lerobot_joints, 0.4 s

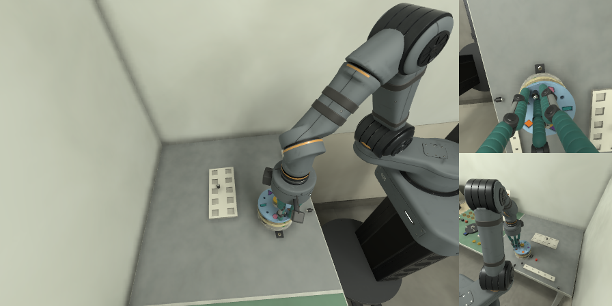R joints 25 -49 15 124 -13 47 64, 470 46 94, 1 0 -100, 80 60 1, 21. Torso joints 748. Base. Camera 597 338 711, 3 -67 -74, -100 5 -9
{"j1.pos": 25.5, "j2.pos": -48.6, "j3.pos": 15.4, "j4.pos": 123.9, "j5.pos": -12.5, "j6.pos": 47.0, "j7.pos": 64.3, "grip.pos": 16, "t1.pos": 748.4, "forward.pos": 0.0, "left.pos": 0.0, "turn_left.pos": 0.0}

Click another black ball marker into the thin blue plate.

{"j1.pos": 24.1, "j2.pos": -43.9, "j3.pos": 16.5, "j4.pos": 113.0, "j5.pos": -15.8, "j6.pos": 58.7, "j7.pos": 57.5, "grip.pos": 24, "t1.pos": 748.4, "forward.pos": 0.0, "left.pos": 0.1, "turn_left.pos": 0.0}
